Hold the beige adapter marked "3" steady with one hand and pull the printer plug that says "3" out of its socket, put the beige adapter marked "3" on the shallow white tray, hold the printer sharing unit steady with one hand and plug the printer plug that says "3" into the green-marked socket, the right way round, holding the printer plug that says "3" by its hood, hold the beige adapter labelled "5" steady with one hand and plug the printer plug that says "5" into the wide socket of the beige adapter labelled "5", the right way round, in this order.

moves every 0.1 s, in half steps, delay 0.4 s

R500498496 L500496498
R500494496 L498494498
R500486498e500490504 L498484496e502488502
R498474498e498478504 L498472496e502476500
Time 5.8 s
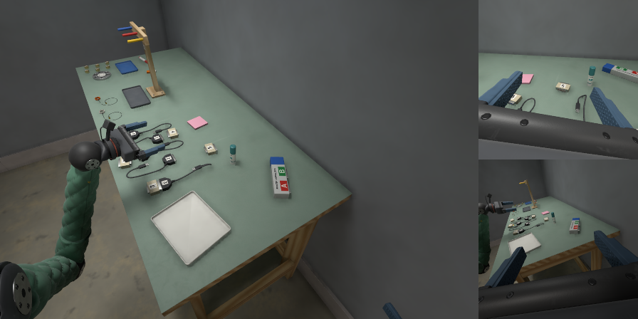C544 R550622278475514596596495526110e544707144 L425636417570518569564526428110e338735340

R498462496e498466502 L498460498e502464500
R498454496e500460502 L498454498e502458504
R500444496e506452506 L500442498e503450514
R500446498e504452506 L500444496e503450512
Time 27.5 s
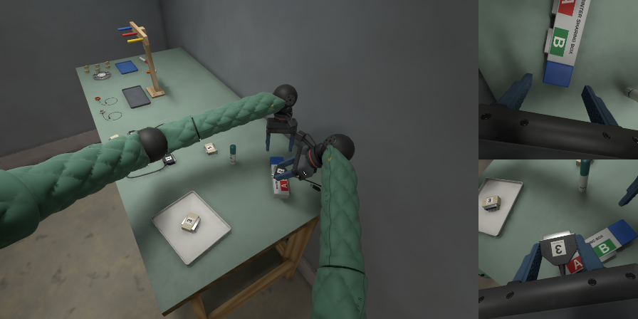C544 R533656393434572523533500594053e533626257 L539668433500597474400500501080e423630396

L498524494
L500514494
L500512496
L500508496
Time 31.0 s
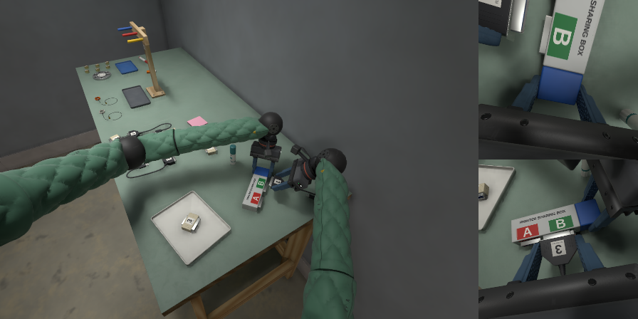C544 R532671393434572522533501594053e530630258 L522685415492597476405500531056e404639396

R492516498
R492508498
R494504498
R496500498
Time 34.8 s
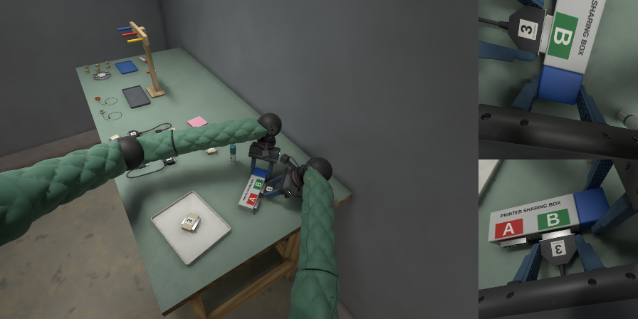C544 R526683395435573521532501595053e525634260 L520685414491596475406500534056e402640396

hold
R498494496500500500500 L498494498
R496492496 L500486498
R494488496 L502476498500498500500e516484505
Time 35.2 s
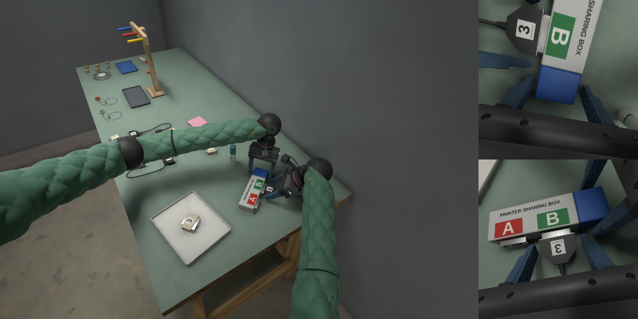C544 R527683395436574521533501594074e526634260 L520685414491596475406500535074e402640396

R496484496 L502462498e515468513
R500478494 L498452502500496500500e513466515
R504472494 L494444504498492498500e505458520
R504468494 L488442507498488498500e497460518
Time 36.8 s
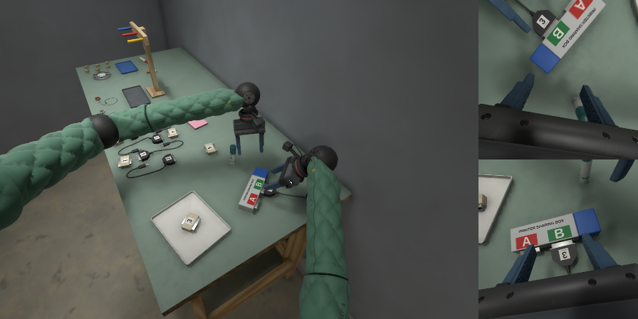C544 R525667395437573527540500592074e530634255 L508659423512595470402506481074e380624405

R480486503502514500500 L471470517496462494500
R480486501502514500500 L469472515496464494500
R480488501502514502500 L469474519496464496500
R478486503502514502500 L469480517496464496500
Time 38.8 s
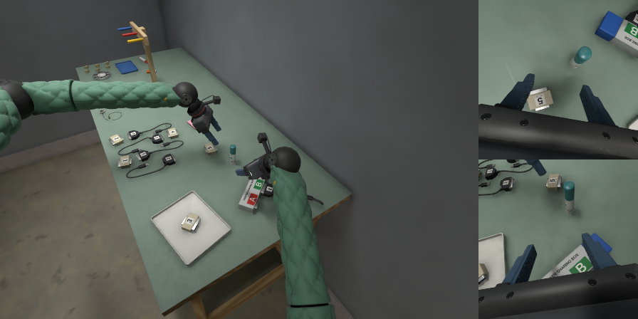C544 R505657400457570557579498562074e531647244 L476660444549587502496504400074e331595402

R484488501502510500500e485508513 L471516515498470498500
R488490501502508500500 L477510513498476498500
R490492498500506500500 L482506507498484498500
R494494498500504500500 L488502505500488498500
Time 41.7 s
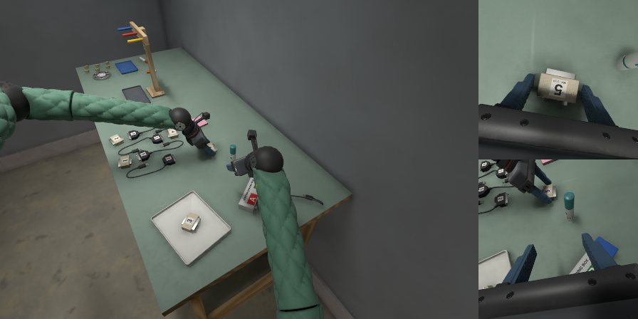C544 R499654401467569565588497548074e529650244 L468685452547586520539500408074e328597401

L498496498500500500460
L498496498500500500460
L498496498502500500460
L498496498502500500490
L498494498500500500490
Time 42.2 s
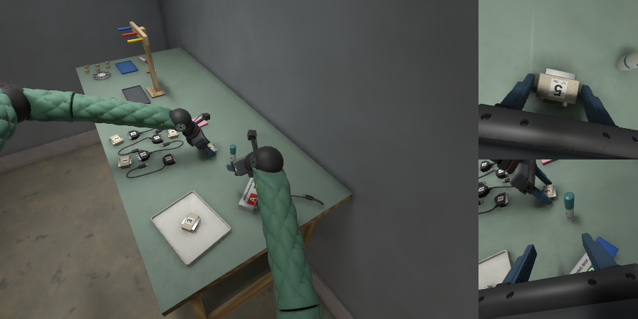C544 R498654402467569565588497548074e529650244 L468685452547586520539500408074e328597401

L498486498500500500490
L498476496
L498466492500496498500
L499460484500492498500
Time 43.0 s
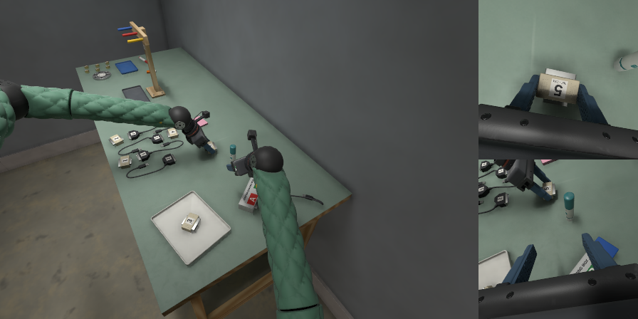C544 R498654402467569565588497548074e529650244 L468681452548586521540500408059e327594401

L499490434500464500500
L499494430500460500500
L497498426500460500500
L497496428502460500500
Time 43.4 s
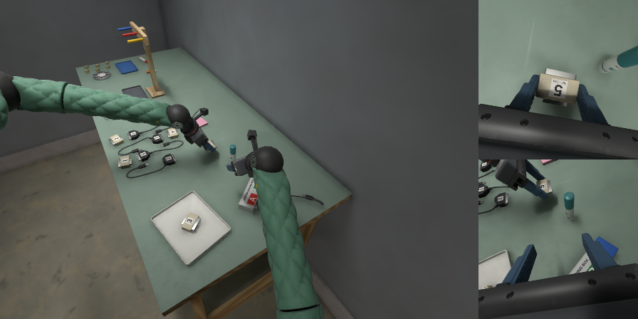C544 R499654402467569565588497548074e529650244 L468674445545585527551500414059e326587401

L499496428500460500500
L499498428500462500500
L497502430500464500500
L497508438500468500500
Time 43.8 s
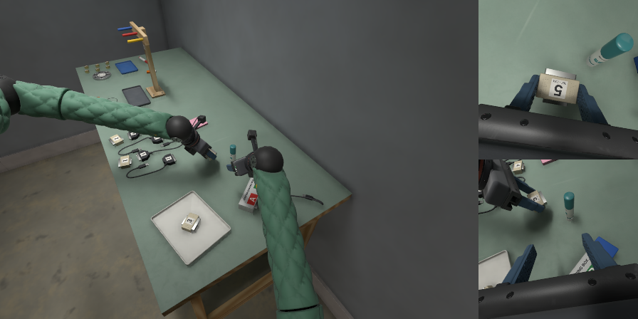C544 R498654402467569565588497548074e529650244 L468674429535585539575500434059e327594401

L498518452500474500500
L498528462500480502500
L499532474500486502500
L499530486
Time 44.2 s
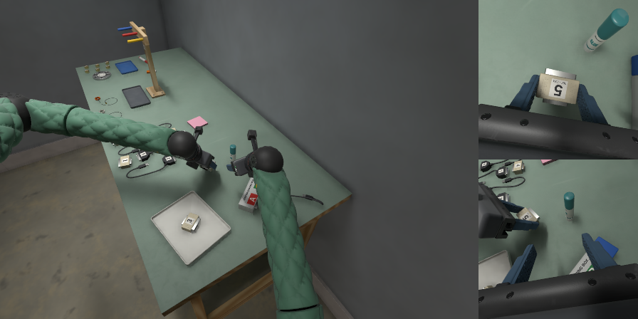C544 R498654402467569565588497548074e529650244 L468674417524585546589500454059e330606399

L500526492
L498518496
L498510498
L498504498
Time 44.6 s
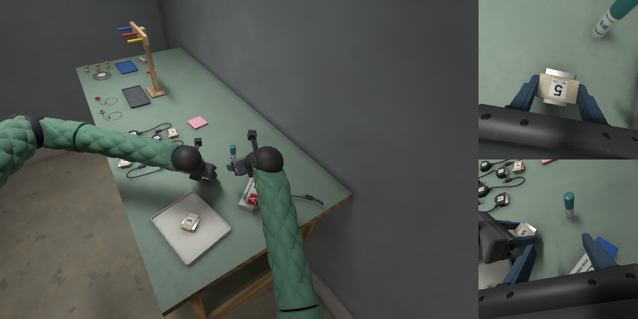C544 R499654402467569565588497548074e529650244 L468680409516585549595500468059e334620397

hold
hold
hold
hold
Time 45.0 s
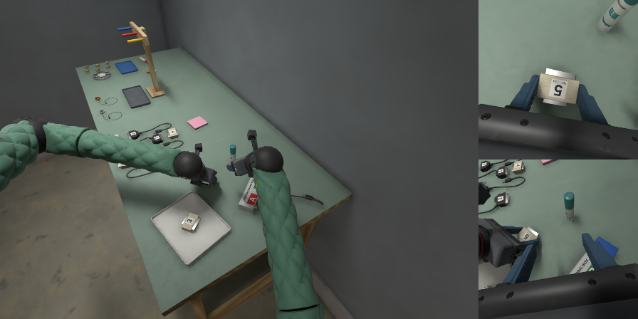C544 R498654402467569565588497548074e529650244 L468684409516585549595500469059e335623396

L500496498502498500511
hold
L500498498500500500500
hold
L498496496
hold
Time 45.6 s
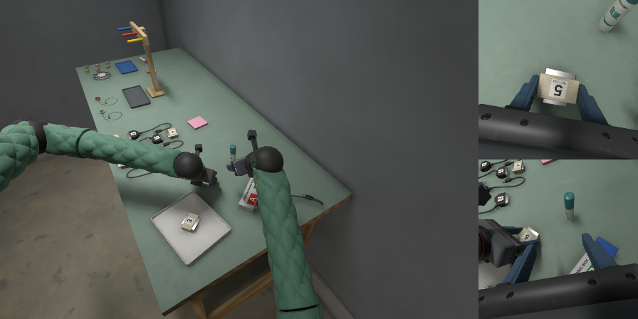C544 R498654402467569565588497548074e529650244 L468685408516585550595500470059e335623396

L498490496
L498482496
L496470496
L494458496
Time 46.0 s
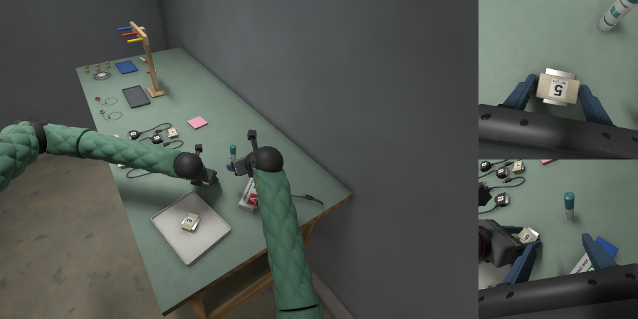C544 R498654402467569565588497548074e529650244 L468685408516585550595500469070e335623396

L484450499502504498500
R498496496500502500500 L468448505504508498500
R494498496502504500500 L454456512504510498500
R490500498502506500500 L451466516504512496500
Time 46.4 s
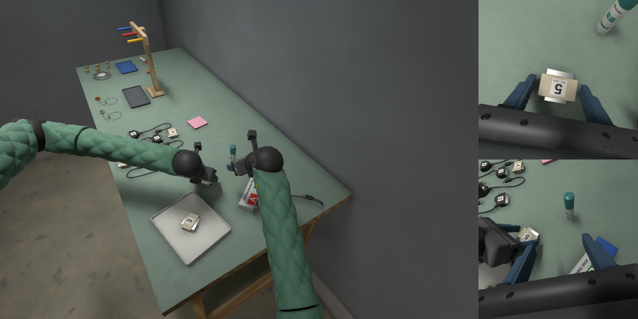C544 R498654402467569565588497548074e529650244 L467680408516585550595500469070e334620397

R488502499502508502500 L451478518504514496500
R486502501502510502500 L451482520504514496500
R482504499502512500500e488504510 L447488522504514498500e496348498
R478504499502514500500e480514509 L441490525504514498500e492372488
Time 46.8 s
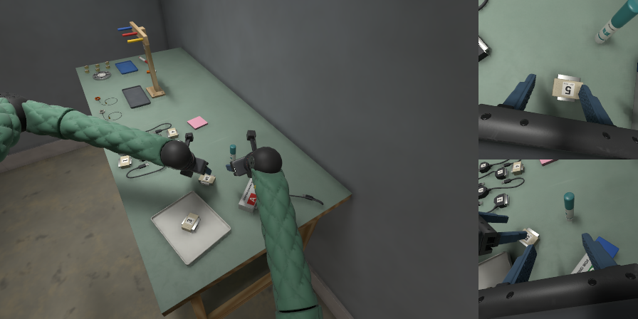C544 R497655402468568566589497546074e528651244 L459672410521584551593499463070e326596400

R476504499504518502500 L435492527506516496500e481396479
R462510502506526502500 L419494531508520494500e475396469
R454512504506532502500 L411492536508522494500
R462512502504526500500 L427492527506518496500
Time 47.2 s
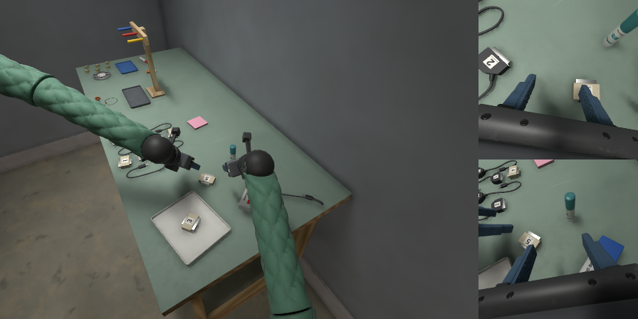C544 R495656402473567569592497540074e527653243 L450670415527582551589499454070e325567401

R478506499502516500500 L457496516502512498500
R488504499502512500500 L474498509502508500500
R488504501502510502500 L474498509502506500500e486500493
R486504499502510502500 L472496509502506498500e467516487
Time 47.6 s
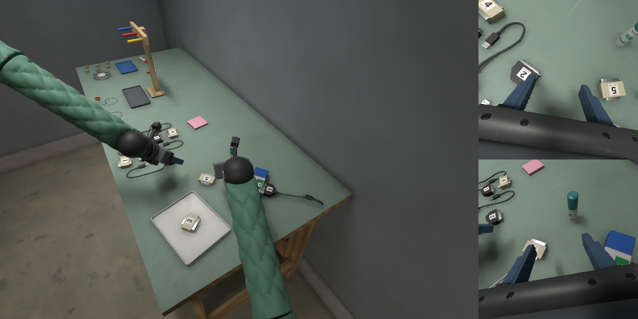C544 R487658403485565575598497522074e520660243 L434669422538578550582498442070e320542394

R484502499502510500500 L472494509504506498500e455530484
R484502499502510500500 L472496507504506498500e455534484
R486502499502510500500 L472498507502506498500e457534484
R486504499502512500500e486502511 L470496509502508498500e457534480
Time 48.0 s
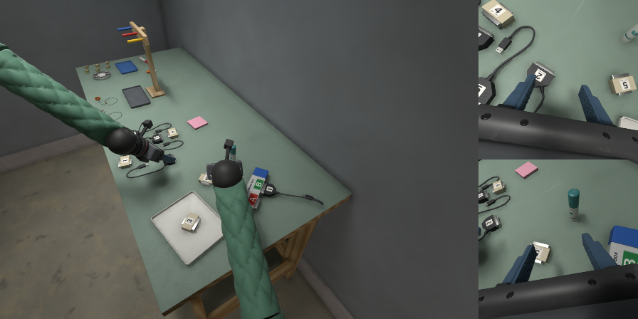C544 R484660403492564577599498512074e515664243 L427669425542577549578497437070e314536389

R484506499502512500500e492498510 L468496511504508498500e457532478
R482504499502512500500e495496512 L468498511504508498500e459530478
R482504499502512500500e495494512 L468498509504508498500e465526479
R482504499504512500500e493494512 L466496509502508498500e467522479
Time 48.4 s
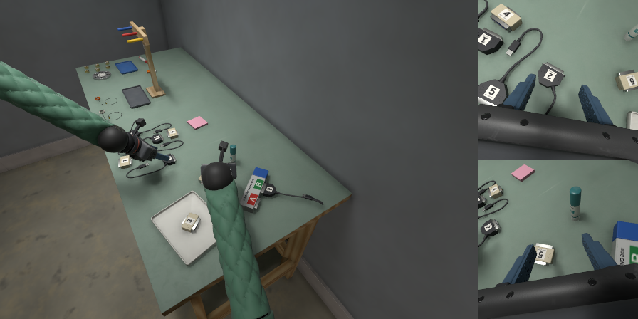C544 R481661403497563578600498506074e512666244 L421669427545575548575497434070e307540385

R482506499504512500500e493494512 L464496512502508498500e469518479
R480506499502514502500e497488516 L460496512504510498500e471518477
R474506499502516502500e531452527 L455498514504512498500e469516475
R472506499504518500500e572402539 L453498516504512498500e471516475
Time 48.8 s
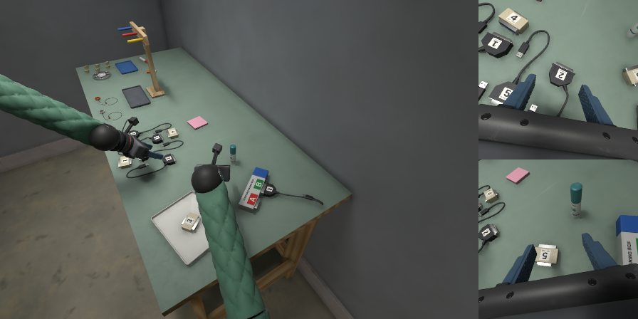C544 R477663404505561579600498495074e511666245 L414669430550573547570498429070e295545377

R478510499504518500500e584368548 L455498516504512496500e473514477
R478514497502518502500e569354559 L453496516506512496500e477514475
R476512497502518502500e545356568 L449496518506512498500e477510477
R478508497502516502500e517390559 L453496516504510498500e485508483
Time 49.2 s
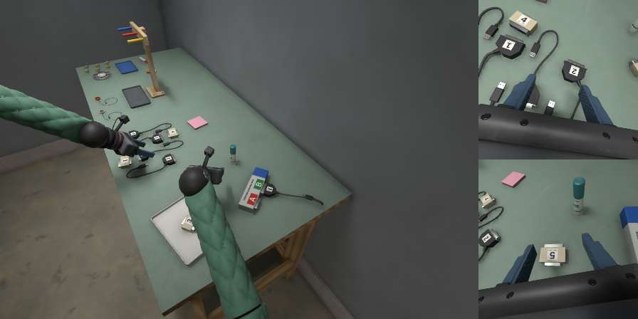C544 R472665404514559580599499484074e519657248 L405669433554571544564499423070e286547370

R484504497500512502500e498434544 L466496509502508498500e494504494
R492502496e491466528 L482496503e502504504
R496500496500502500500e491488516 L494496498e506504510
Le511504514
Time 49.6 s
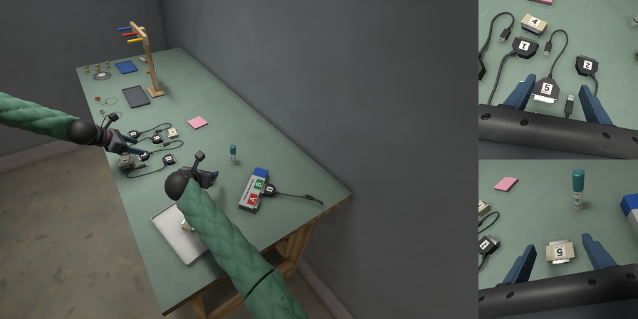C544 R467669404524557579596500471074e530630259 L395669437560569542557500418070e280549363

hold
hold
R498496498
hold
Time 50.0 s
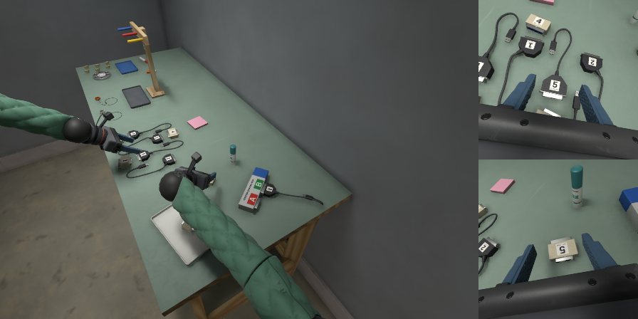C544 R466669404526557578595500468074e530625262 L393669438561568541556500417070e279549361

L500498498
L500498500
hold
hold
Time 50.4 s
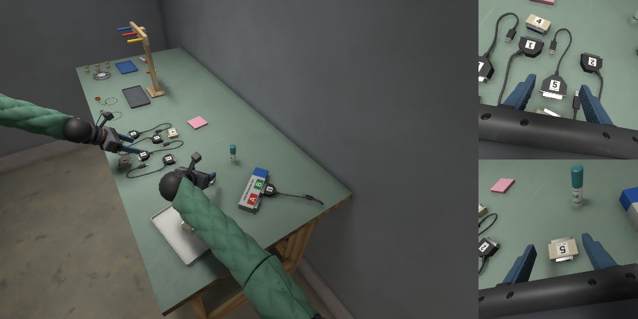C544 R466669404526557578595500468074e530625262 L393669438561568541556500417070e279549361

L500496496
hold
R500500498 L502500498
R502508502 L504510500500502498500
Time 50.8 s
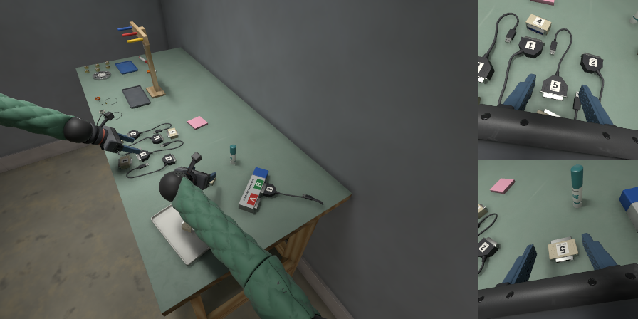C544 R466669404526557578595500468074e530625262 L393669438561568541556500417070e279549362

R504522508500498500500e487500515 L508524502
R505538514e483494521 L512538507
R507546518e481490523 L514546509e511566528
R505540516500498500500e481494523 L514544507e507564526
R504530510e483494519 L510532504e511552520
R502520504e485494517 L506522500e511536518
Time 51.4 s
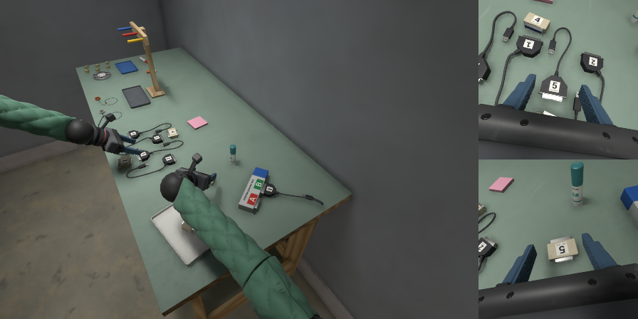C544 R467672405525557578595500469074e529625262 L394672438562568540555499416070e279552363

R502514500e487494517 L504512498e511526516
R502508500 L502508498e513518515
L500504498e511510514
L500500498500502500500e508508512
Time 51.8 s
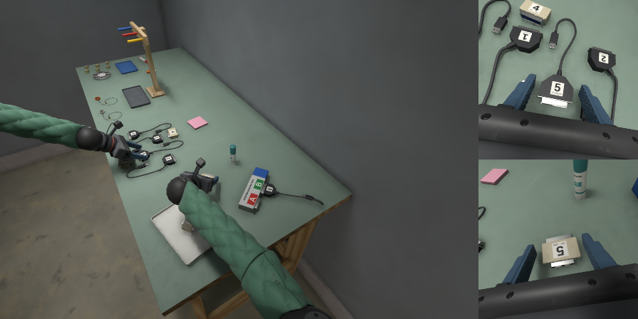C544 R468682409525558578595500470074e527623265 L397682441562568540555499416070e280565366

Le508502512
R498498496
hold
R500496498500500500460 L500496498500500500460
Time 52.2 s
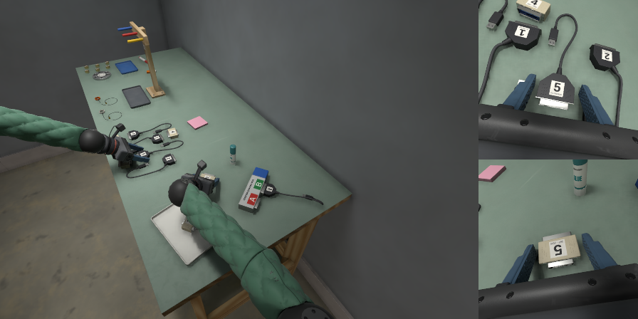C544 R468684410525557578595500470074e527622266 L398684441562568540555500416070e279568366

R500496498500500500460 L500496498500500500460
R500496498500500500460 L498496496502500500460
R498496496500500500460 L498496496500500500490
R498496496500500500490 L498496496500500500490
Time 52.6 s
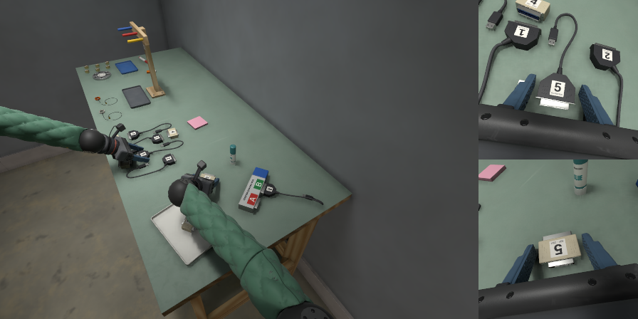C544 R468684410525558578595500470074e527622266 L398684441562568540554499416070e279568366

R500496498500500500490 L500498498500500500490
R500496498500500500490 L500494498
R500490498 L500484498
R498484496 L500472498
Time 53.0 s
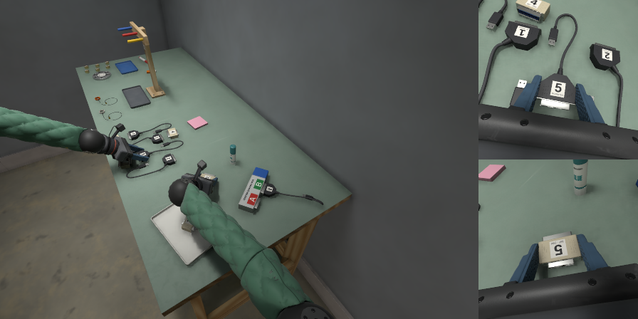C544 R468684410525558578595500470059e527622266 L398684441562568540554500416053e279568365

R500478496 L500456496
R500472496 L502442496
R500466498500500502500 L504432496498498498500
R498466500500502506500 L510432496496498494500
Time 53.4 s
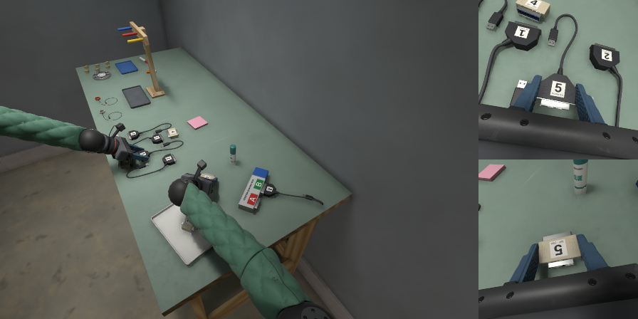C544 R468683410524558578595500470059e527622266 L398683441562568540554500416053e279565366

R498466500502502508500e498490508 L518436497492496490500
R496468500503502512500 L526448497487494487500
R498470502505504516500 L534462497481492481500
R496474504505504518500 L540474496479492477500
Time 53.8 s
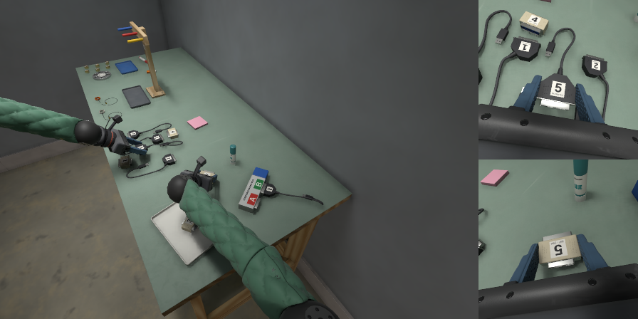C544 R468679410524558578595501470059e528620266 L398673441562568540555499416053e280557365

R496478504505504518500 L544482496477490477500
R496476504503504520500 L548486496475490475500
R496476502503506520500 L548486494473490473500
R496476502505506520500 L550486494473490473500
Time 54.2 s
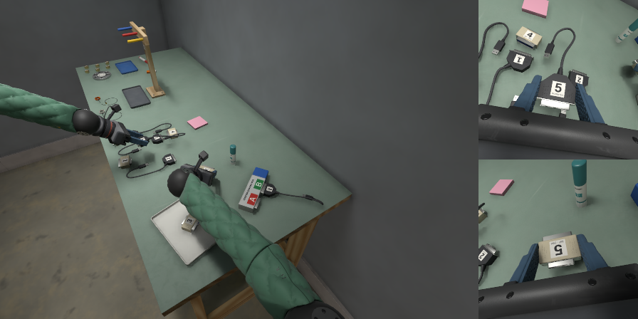C544 R468672410520559578594511467059e530620265 L404662441568565535558483420053e286545368

R496476502505504520500 L548486496475488473500
R496474502505504520500 L548486496475488473500
R494476502505504520500 L546486496475490475500
R496476504505506520500e490510504 L546486496475490475500
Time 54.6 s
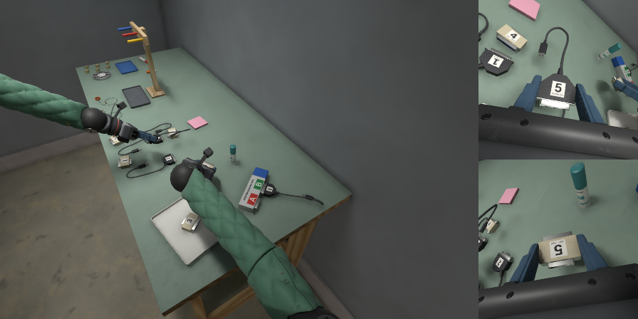C544 R467668412515560579590525465059e530623263 L414660441576558529558458430053e292543374

R498476504505506520500 L548486496475490475500
R496474504505504520500 L548484496475490473500
R494476502503504520500 L548484496473488473500
R496476502503504520500 L546486496475488475500e519546525
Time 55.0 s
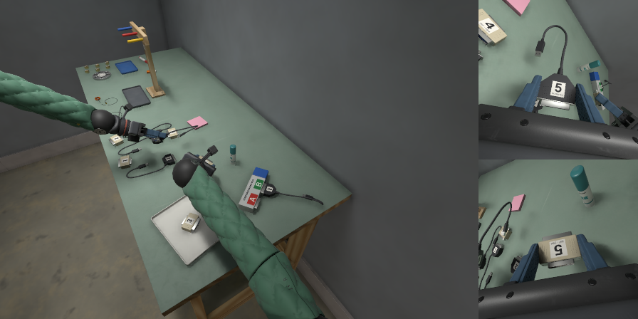C544 R466664413508559580584539463059e530626261 L424658441584548525553436445053e296547379

R496476502505504520500 L546486496475490475500
R496476502505504520500 L546486494475490473500
R496474504505506520500 L546488494475490475500
R496474504505506520500 L546488494475488475500
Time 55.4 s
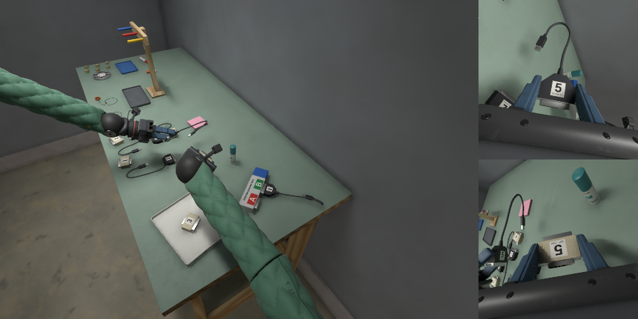C544 R466659414503558581576552461059e529628260 L435655441590536524543417463053e299554383

R496476502505504518500 L544486494475488475500
R496474502505504520500 L546486494475488473500
R496474502503504520500e486508507 L544488494475490473500
R496476502503504520500e486508509 L544488494473490475500
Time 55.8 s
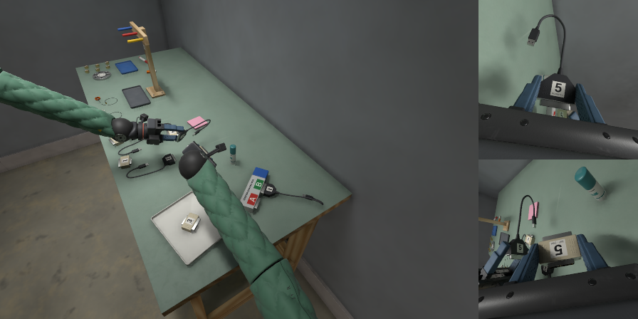C544 R466655416498556583566563460059e528633259 L445654441594524526528406483053e303560387

R496474504505506520500e484510509 L544488496473490475500
R496476502505506520500e482516507 L544488496475488475500
R496472504505504520500 L546488494475488473500
R496476502505504518500 L542488494475488475500
